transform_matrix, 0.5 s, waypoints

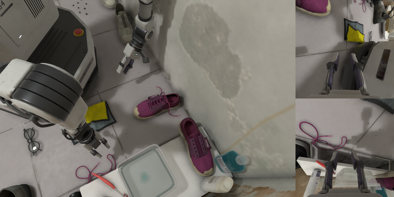R 467 -294 111, 40 -15 -91, 34 94 0, 38. L 414 90 148, -26 -66 -71, -54 -51 67, 32. Camera 648 -360 947, -8 40 -91, 95 32 5
right matrix: -0.852 0.343 0.396 0.467 0.311 0.939 -0.145 -0.294 -0.421 -0.001 -0.907 0.111; gripper: 0.038
left matrix: 0.801 -0.537 -0.264 0.414 -0.557 -0.507 -0.657 0.090 0.219 0.674 -0.706 0.148; gripper: 0.032

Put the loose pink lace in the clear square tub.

right matrix: -0.858 0.315 0.405 0.499 0.282 0.949 -0.141 -0.307 -0.429 -0.007 -0.903 0.016
left matrix: 0.801 -0.537 -0.264 0.414 -0.557 -0.508 -0.657 0.090 0.219 0.674 -0.706 0.148
